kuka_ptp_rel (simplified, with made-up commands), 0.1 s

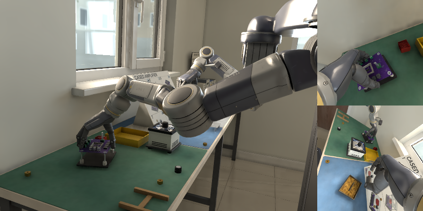R joints 107 53 -51 92 89 -106 -62, 292 -488 172, 6 4 -100, 77 63 7, 10, tips 18 29 107, 17 65 108, 6 44 74, -10 40 66, -21 39 59. L joints -17 65 -63 43 27 -63 61, 613 -144 53, -3 -10 -99, -100 4 3, 84, tips 16 4 124, 21 -97 126, 4 -94 125, -13 -97 122, -28 -92 108. Torso joints 536. Base. Camera 403 720 386, 1 -98 -21, -100 -2 5

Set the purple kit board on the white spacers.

R: GRIP(9.7)
L: PTP_REL {A1 -0.31, A2 -0.56, A3 -0.04, A4 -0.81, A5 -0.37, A6 0.99, A7 0.19}
L: GRIP(69.8)
